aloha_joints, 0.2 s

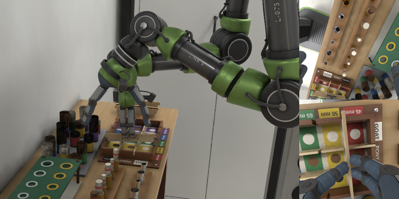R joints -27 -4 94 -28 -109 -68, 368 -101 66, -10 12 -99, 3 99 12, 0, tips 0 -8 145, 12 7 146, -12 7 146. L joints -20 -22 134 -22 -79 -147, 360 161 223, 0 0 -100, 96 26 0, 126, tips 0 75 145, 12 -74 147, -12 -74 147. Torso joints 820. Base. Camera 160 1187 675, 11 -93 -36, -99 -14 5
[-0.354, -0.383, 2.346, -0.389, -1.382, -2.564, 1.00, 0.000, 0.075, 0.145, 0.012, -0.074, 0.147, -0.012, -0.074, 0.147, -0.478, -0.074, 1.636, -0.481, -1.904, -1.192, 0.00, 0.000, -0.008, 0.145, 0.012, 0.007, 0.146, -0.012, 0.007, 0.146, 0.820, 0.000, 0.000, 0.000]

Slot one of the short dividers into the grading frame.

[-0.354, -0.383, 2.346, -0.389, -1.382, -2.564, 1.00, 0.000, 0.075, 0.145, 0.012, -0.074, 0.147, -0.012, -0.074, 0.147, -0.470, -0.073, 1.614, -0.467, -1.879, -1.178, 0.00, 0.000, 0.012, 0.134, 0.012, -0.008, 0.138, -0.012, -0.007, 0.139, 0.820, 0.000, 0.000, 0.000]
